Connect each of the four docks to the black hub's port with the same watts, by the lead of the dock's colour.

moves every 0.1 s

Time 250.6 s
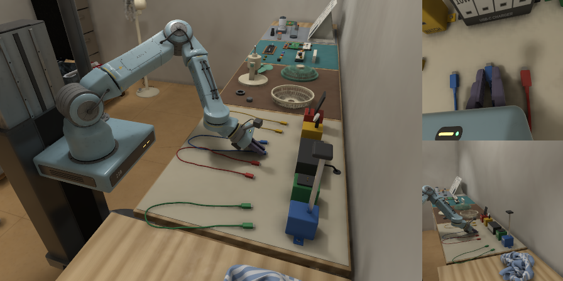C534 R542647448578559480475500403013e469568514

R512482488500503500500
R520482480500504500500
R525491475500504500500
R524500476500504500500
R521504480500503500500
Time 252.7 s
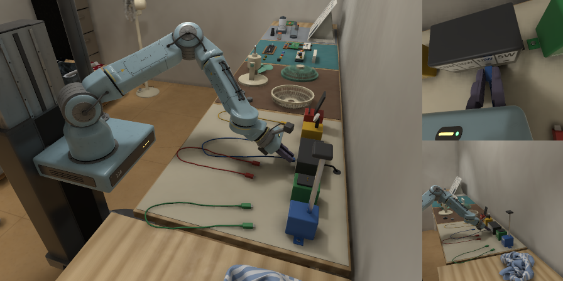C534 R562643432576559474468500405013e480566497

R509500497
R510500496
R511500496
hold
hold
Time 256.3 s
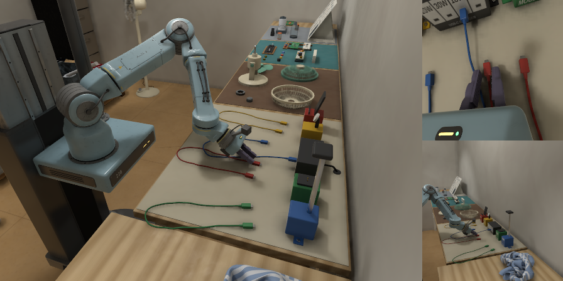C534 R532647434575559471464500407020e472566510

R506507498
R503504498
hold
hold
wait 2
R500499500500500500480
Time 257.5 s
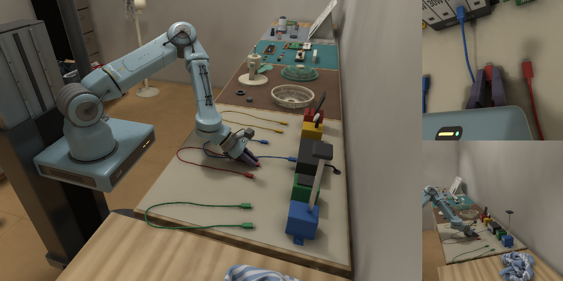C534 R534649434575559471464500407013e473568509

R501497500
R503490501
R508479503
R515471506500499500500
R525473510
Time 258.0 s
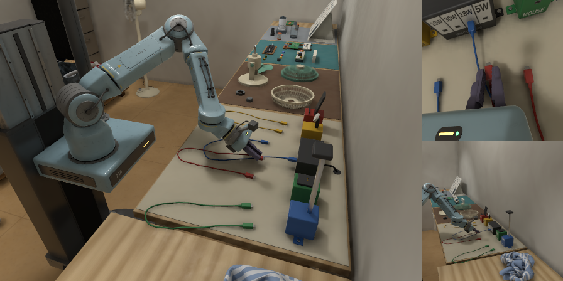C534 R537643435575559472465500406013e471561508

R535483514500498500500
R539495516
R537505514499499500500
R528512509
R519516502
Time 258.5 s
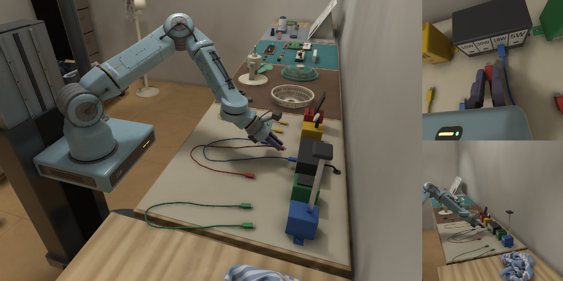C534 R556639442576560473467499406013e473562506

R512514497
R509507497
R506502498
R504500498
hold
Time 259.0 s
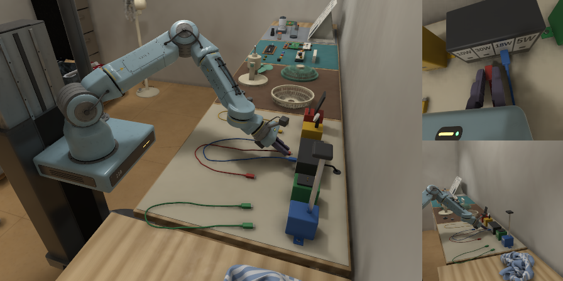C534 R561643441576559473467500406013e476566504

R501500500
hold
hold
hold
R503500499500499498500
R506499499499499497500
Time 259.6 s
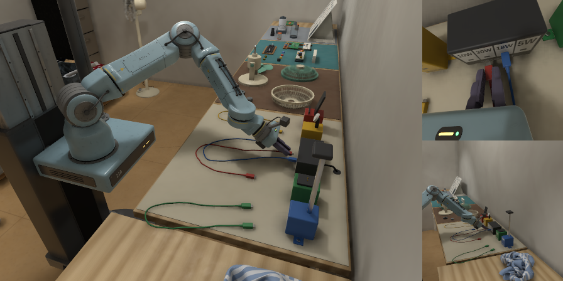C534 R562643441577558474467500405013e476567504

R507499498
R507500498
R507500497
R506500498
R507500498
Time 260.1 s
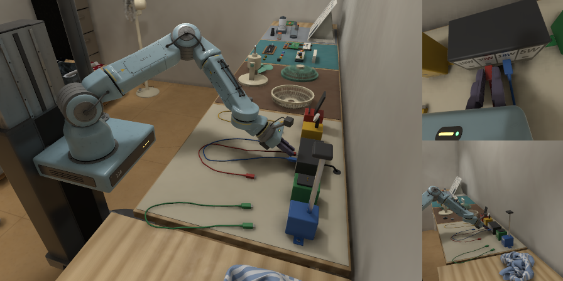C534 R564643440577557473468499405013e478568503

R509500497
R510500496
R510500496
hold
hold
R504500498
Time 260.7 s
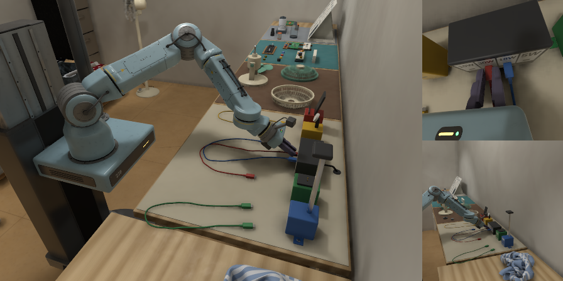C534 R566643440577558474468499405013e479568501

R500500500
R499500500
hold
hold
R499500500500500500511
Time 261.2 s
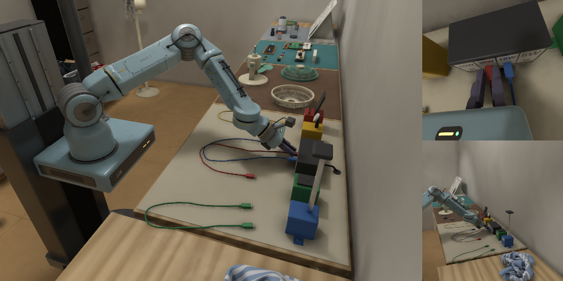C534 R566643440578557473468500405013e478568502

hold
R499499500
hold
R497496501
R492489502
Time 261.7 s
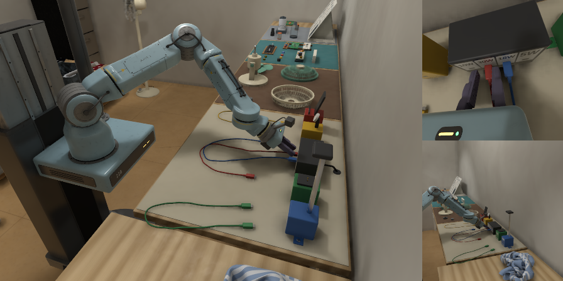C534 R565643440578557474468500405024e478568502

R488485512500501500500
R485486528500503500500
R486491543500504500500
R489497550500505500500
R492501552500505500500
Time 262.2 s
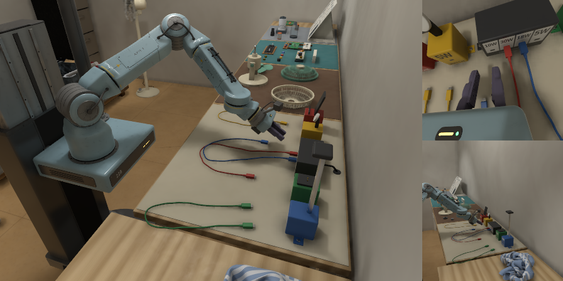C534 R558636456576557470463500407024e466562515

R493502553500505500500
R493502551500504500500
R493502548500504500500
R494502539500504500500
R496502529
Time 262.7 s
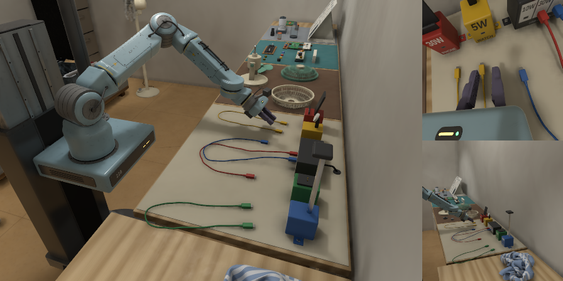C534 R555637480574557464456500410024e454564528

R498501519500501500500
R499501510
R499501505
hold
hold
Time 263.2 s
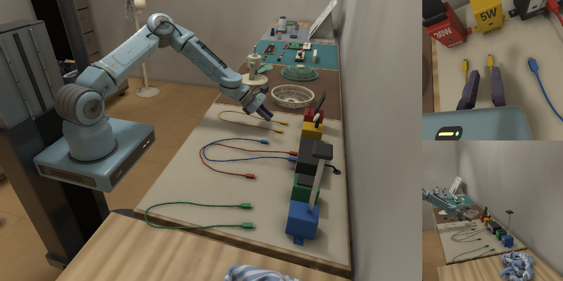C534 R554638488573557463455500411024e451565530

hold
hold
R505506497
R510513495500501500500
R515518493
R516520492
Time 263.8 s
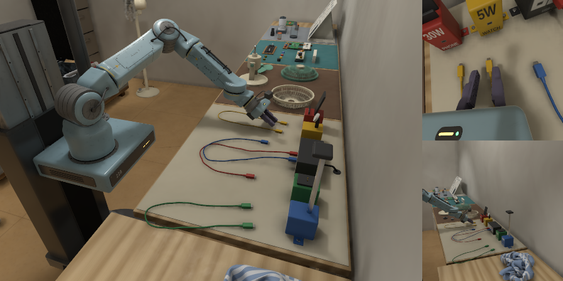C534 R558644485573557462454500411024e456569529

R514518493
R510513495
R506507497500500500500
R503504498
hold
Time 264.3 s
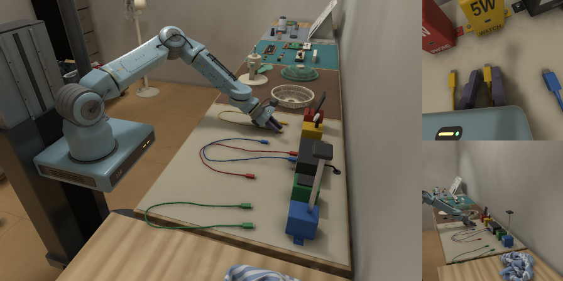C534 R562649483573557462454500411024e461575526

hold
hold
R500500500500500500476
hold
hold
hold
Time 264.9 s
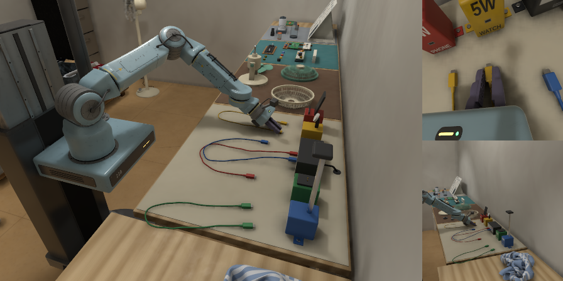C534 R563649483573557462454500411013e461575526

hold
hold
R500495498
R499487494
R497476486500499500500
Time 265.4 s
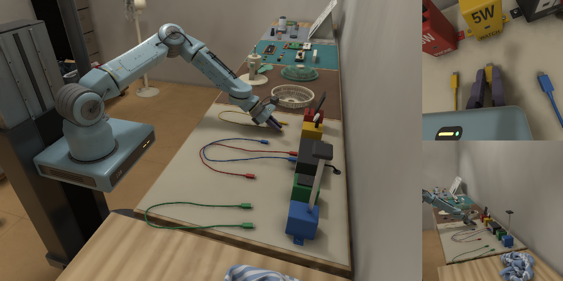C534 R562645481573557462454500411013e461573526

R495468476500498500500
R493470466500497500500
R491480456500496500500
R489492451500496500500
R488497447500496500500e515492479
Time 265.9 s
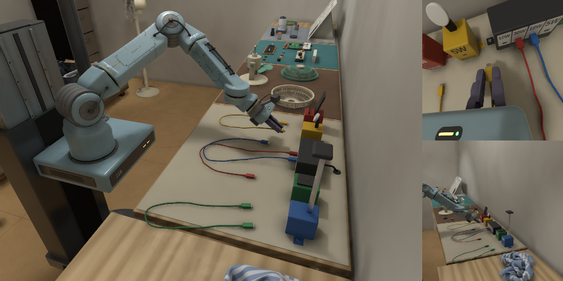C534 R557634460575557467460500408013e463561518

R488500448500495500500
R489500447500496500500
R489501449500496501500
R490504450500497500500
R494510458500498500500
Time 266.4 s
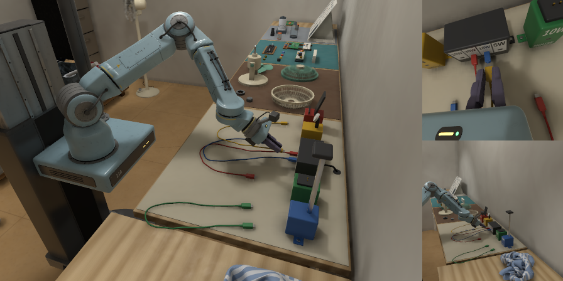C534 R552635432577557472466500406013e473559503

R501518474
R506519487
R510514494
R509506496
R506502498
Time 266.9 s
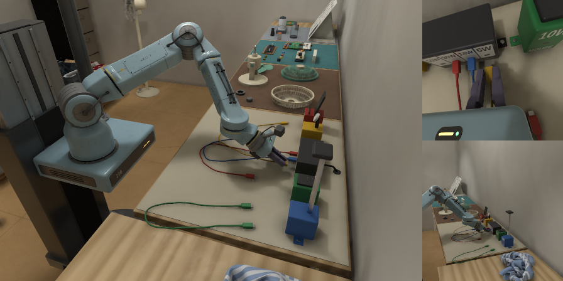C534 R555642426577557473467500406013e480566497

R503500499
hold
hold
hold
R504501499500499500500
R507501498
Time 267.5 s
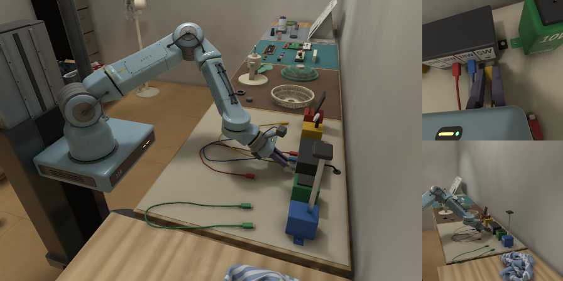C534 R557642425577557473468500405013e481566496

R508501498
R508501498
R508501498
R506500497
R506500497
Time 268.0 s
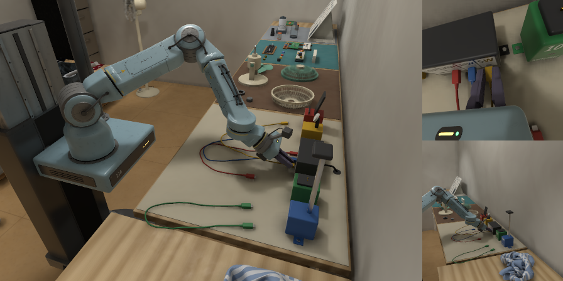C534 R560643424577558474468499405013e482567494

R508500497
R509500497500500499500
R509500497
hold
R508500497
